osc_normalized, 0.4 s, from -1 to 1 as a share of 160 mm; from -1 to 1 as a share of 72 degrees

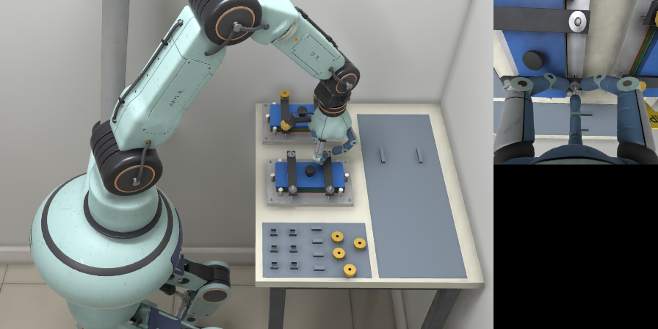R 386 163 49, 1 0 -100, 49 87 0, 22, tips 0 -19 133, 16 8 132, -17 9 133. Base. Camera 194 -843 1209, 0 64 -77, 100 -1 -1

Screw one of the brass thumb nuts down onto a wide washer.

[0.003, -0.166, 0.093, 0.001, 0.006, 0.179, 0.52, 0.000, 0.000, 0.000, 0.000, 0.000, 0.000, 0.000, 0.000, 0.000, 0.000, 0.000, 0.000]
